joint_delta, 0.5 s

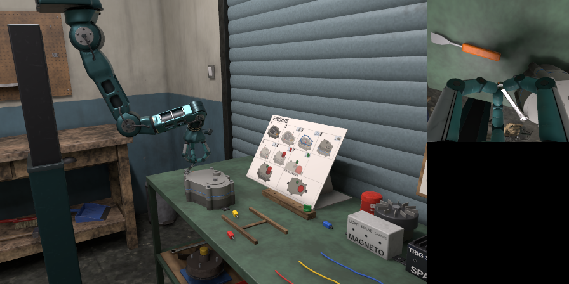R joints 19 13 91 43 -106 97, 445 -45 96, -4 2 -100, -23 -97 -2, 9, tips 0 -10 135, 17 10 136, -8 4 137. Torso joints 833. Base. Camera -109 -1333 520, 44 87 -24, 89 -46 -5

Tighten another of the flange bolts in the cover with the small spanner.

R518511480491531517491t500511492i481488483m519492482 B500500500
